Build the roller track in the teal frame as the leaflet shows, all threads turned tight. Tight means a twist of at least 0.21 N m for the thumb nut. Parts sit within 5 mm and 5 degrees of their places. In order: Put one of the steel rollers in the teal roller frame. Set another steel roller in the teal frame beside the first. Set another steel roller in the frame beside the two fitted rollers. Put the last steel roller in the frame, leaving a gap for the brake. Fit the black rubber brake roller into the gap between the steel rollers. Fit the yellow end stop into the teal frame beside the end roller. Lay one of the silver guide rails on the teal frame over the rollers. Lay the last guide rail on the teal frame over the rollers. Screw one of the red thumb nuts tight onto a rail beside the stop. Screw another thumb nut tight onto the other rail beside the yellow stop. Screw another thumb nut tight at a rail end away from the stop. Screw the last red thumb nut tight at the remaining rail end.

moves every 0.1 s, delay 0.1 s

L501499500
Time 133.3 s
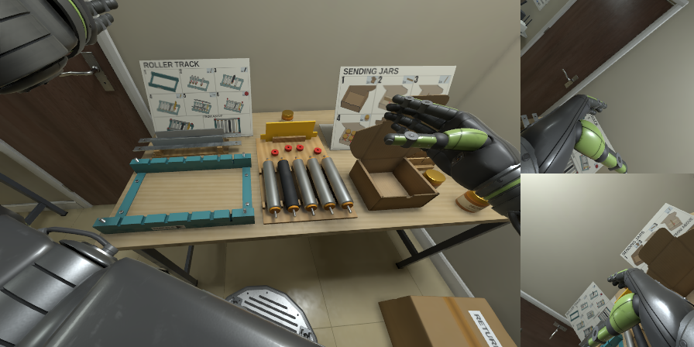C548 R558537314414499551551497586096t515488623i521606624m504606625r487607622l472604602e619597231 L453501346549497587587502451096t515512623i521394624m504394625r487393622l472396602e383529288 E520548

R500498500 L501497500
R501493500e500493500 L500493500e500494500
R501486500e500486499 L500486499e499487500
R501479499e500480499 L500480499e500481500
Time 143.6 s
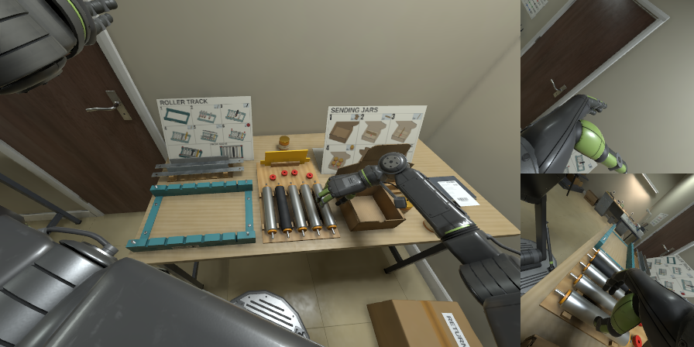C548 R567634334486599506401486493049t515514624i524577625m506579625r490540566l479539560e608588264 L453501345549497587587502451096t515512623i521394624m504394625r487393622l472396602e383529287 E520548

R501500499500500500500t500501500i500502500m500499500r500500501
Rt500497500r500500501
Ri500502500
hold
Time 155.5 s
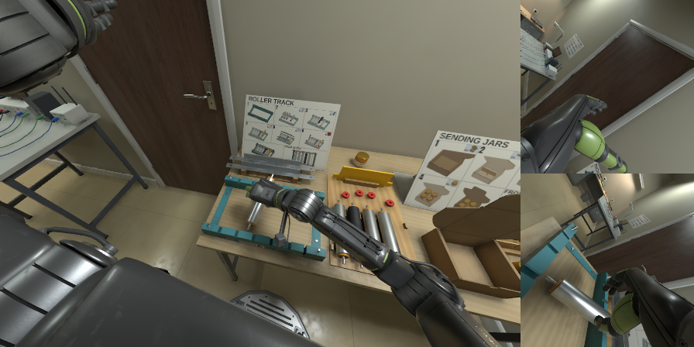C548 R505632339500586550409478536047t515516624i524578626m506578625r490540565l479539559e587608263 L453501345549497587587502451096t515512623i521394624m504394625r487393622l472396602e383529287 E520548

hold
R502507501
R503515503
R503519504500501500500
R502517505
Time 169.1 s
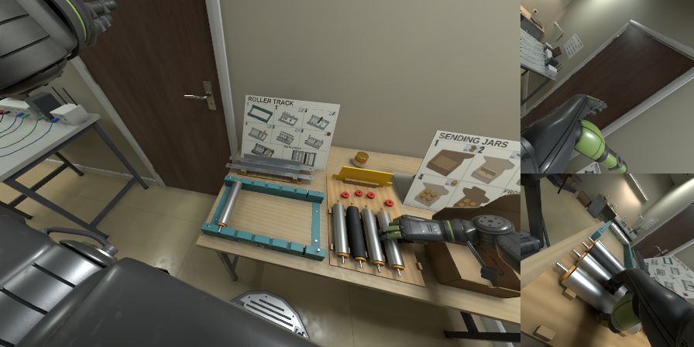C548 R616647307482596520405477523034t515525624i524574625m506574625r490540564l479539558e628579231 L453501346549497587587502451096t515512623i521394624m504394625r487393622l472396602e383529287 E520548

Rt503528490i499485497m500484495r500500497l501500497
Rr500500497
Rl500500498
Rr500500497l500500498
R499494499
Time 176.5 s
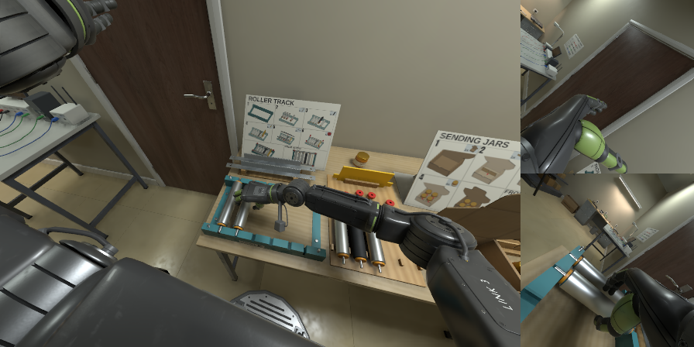C548 R493637338474594523408469523047t516516624i524578625m506578625r490540564l478539559e588584282 L453501345549497587587502451096t515512623i521394624m504394625r487393622l472396602e383529287 E520548

R519473493501500498500
R532478490501501497500r500501501
R543486487502502495500
R549492486502502494500
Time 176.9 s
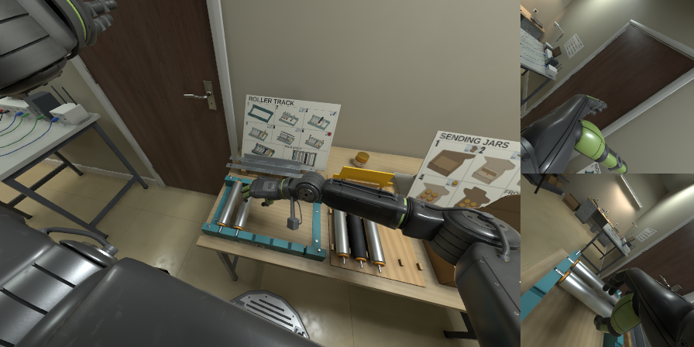C548 R506629334480594526407473524047t516516624i524578625m506578625r490540566l479539560e600576277 L453501345549497587587502451096t515512623i521394624m504394625r487393622l472396602e383529287 E520548

R550493486502501494500e535484477
R550494486502501494500e534484474
R550495486502502495500e532485471
R550496486502502495500
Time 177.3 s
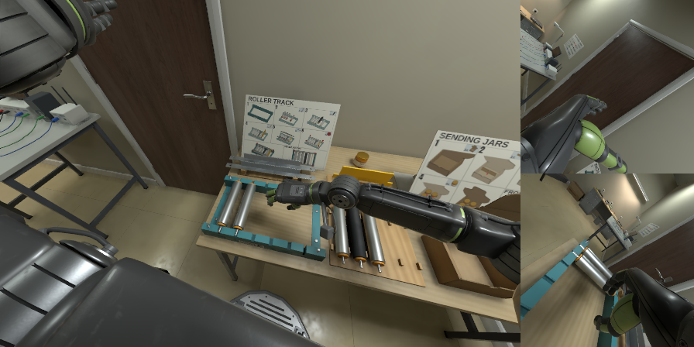C548 R527626328488595529406480526047t516516624i524578625m506578625r490540566l479539560e615570266 L453501345549497587587502451096t515512623i521394624m504394625r487393622l472396602e383529287 E520548

R551497486502501495500
R551499486
R551501487500500498500
R551503487
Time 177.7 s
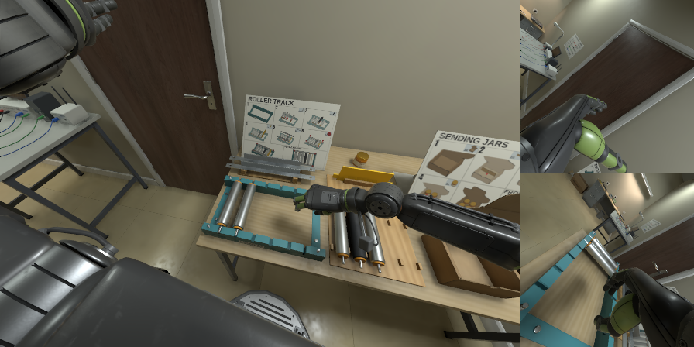C548 R549626322493595531405484526047t516516624i524578625m506578625r490540566l479539560e625567250 L453501345549497587587502451096t515512623i521394624m504394625r487393622l472396602e383529287 E520548

R551504487499500499500
R552506487498499500500
R551508487497499502500
R551510487497499503500e506502474
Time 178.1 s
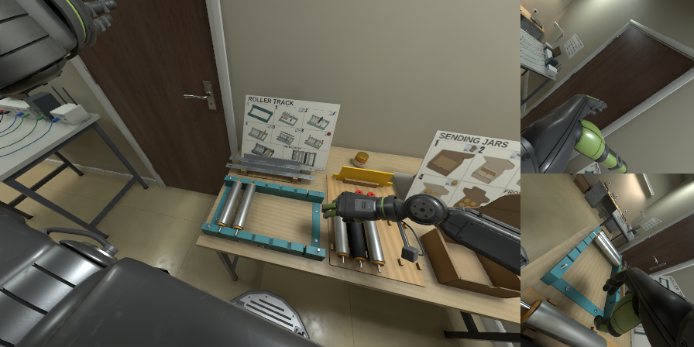C548 R571629316491595529405484526047t516516624i524578625m506578625r490540566l479539560e630568235 L453501346549497587587502451096t515512623i521394624m504394625r487393622l472396602e383529287 E520548

R551511488497498503500e504501480
R550511488496498503500
R548511488496498503500
R543510489497498502500
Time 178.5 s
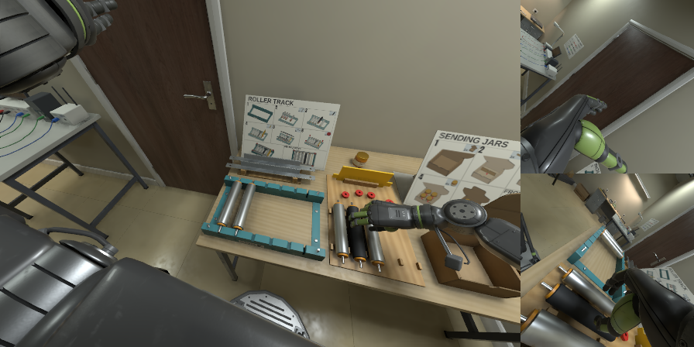C548 R592633311485596524405480524047t516516624i524578625m506578625r490540566l479539560e631569227 L453501346549497587587502451096t515512623i521394624m504394625r487393622l472396602e383529287 E520548

R536508491498499502500
R528506493498499501500
R520504494498499501500
R512502496
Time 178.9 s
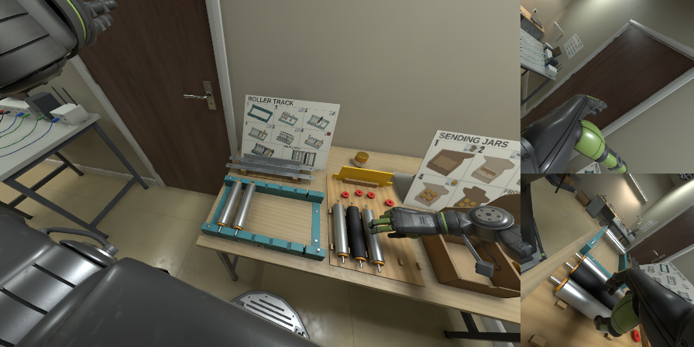C548 R605636307482596521405477523047t516516624i524578625m506578625r490540566l479539560e631571226 L453501346549497587587502451096t515512623i521394624m504394625r487393622l472396602e383529287 E520548

R506501498
hold
hold
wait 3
R499499499
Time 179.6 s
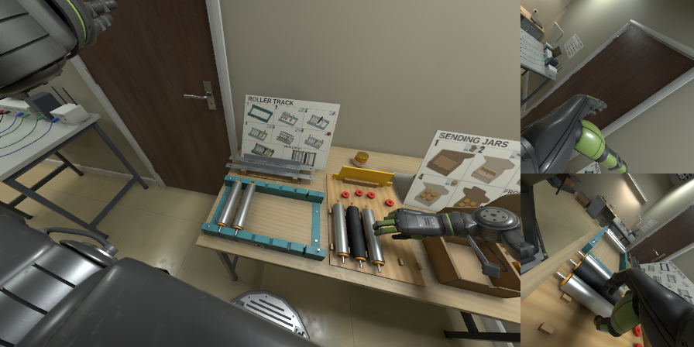C548 R606637307482596521405477523047t516516624i524578625m506578625r490540566l479539560e631571226 L453501346549497587587502451096t515512623i521394624m504394625r487393622l472396602e383529287 E520548

hold
R499499499
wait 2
R496507502e499501506
R492514505
R492516506
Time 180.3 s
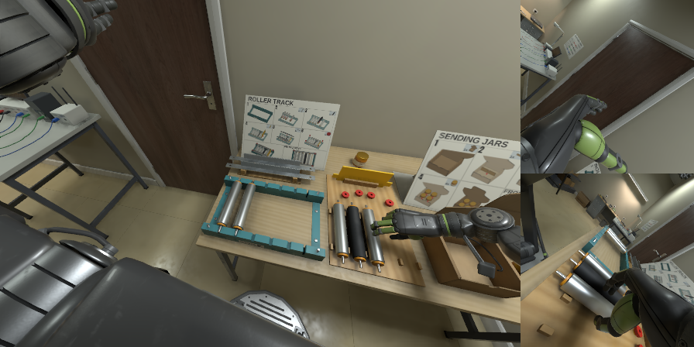C548 R605640309482596521405477523047t516516624i524578625m506578625r490540566l479539560e631572229 L453501346549497587587502451096t515512623i521394624m504394625r487393622l472396602e383529287 E520548

R495515504
R497513503
R497511501
R498506500
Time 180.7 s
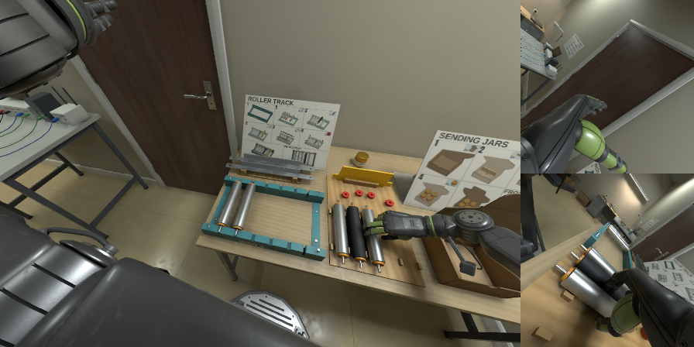C548 R603646310482596520405477523047t516516624i524578625m506578625r490540566l479539560e629575231 L453501346549497587587502451096t515512623i521394624m504394625r487393622l472396602e383529287 E520548

hold
hold
hold
Rt499505500i500495500m500495500
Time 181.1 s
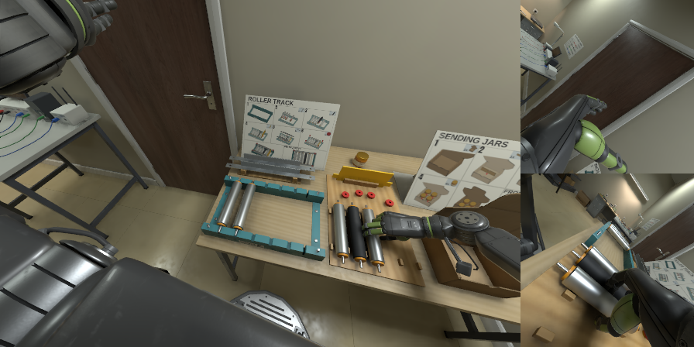C548 R603647310482596521405477523047t516516624i524578625m506578625r490540566l479539560e629576231 L453501346549497587587502451096t515512623i521394624m504394625r487393622l472396602e383529287 E520548

hold
Ri500499500m500499500
R500500499t500504500i500502500m500501500
Rt500504500
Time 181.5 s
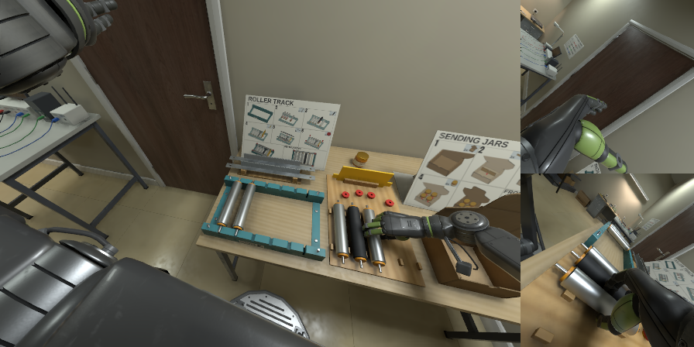C548 R603647310482596521405478523040t515521624i524576625m507575626r490540566l479539560e629576231 L453501346549497587587502451096t515512623i521394624m504394625r487393622l472396602e383529287 E520548

hold
Rt500499500m500499500
Rt501510498i500494499m500494498r500500499l500500499
Rt502521494i499488498m499488496r500500497l501500497
